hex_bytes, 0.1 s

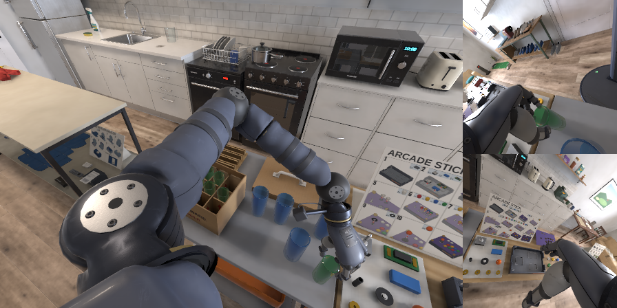R 452 204 -26, 0 100 0, 81 0 58, 96, tips 15 -12 123, 21 106 124, 4 106 125, -13 107 122, -28 104 102. L 265 565 190, 0 100 0, -38 0 93, 25, tips 15 -19 124, 15 -74 126, 7 -43 74, -10 -40 66, -21 -39 59. Base. Head 54 42. Camera 1474, 0 67 74, 100 0 0

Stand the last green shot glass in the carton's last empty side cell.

800800800800800800000800800800800800800800800800800800800800800800800800800800800800E7B7FE7B67F47FF8357F6800800800800800800800800800800800800800800
